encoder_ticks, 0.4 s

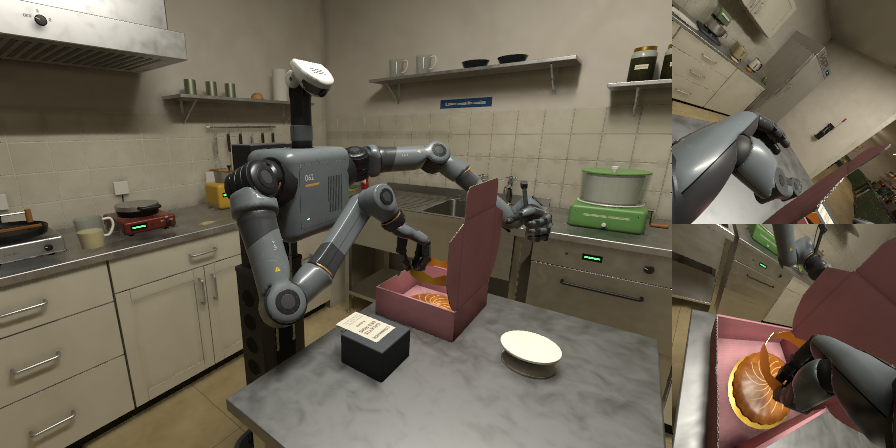R joints 27 20 -58 136 15 -96 37, 370 76 146, 1 0 -100, 73 68 1, 0, tips 17 36 123, 24 54 125, 6 52 123, -13 52 121. L joints 80 69 -123 64 37 83 138, 601 275 254, -43 -90 -9, -90 43 1, 47, tips 17 -15 124, 26 -78 125, 6 -79 125, -15 -79 121. Torso joints 721. Base. Camera 727 -779 512, -56 78 -26, 81 58 -1
2356,2275,1386,3598,2220,955,2467,0,17,36,123,24,54,125,6,52,123,-13,52,121,2955,2838,646,2772,2468,2993,3616,47,17,-15,124,26,-78,125,6,-79,125,-15,-79,121,721,0,0,2048

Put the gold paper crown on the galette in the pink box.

2337,2288,1368,3584,2201,991,2465,0,18,47,120,23,46,122,6,50,123,-13,50,121,2956,2838,646,2773,2468,2993,3616,47,17,-15,124,27,-78,125,6,-79,125,-16,-79,121,721,0,0,2048
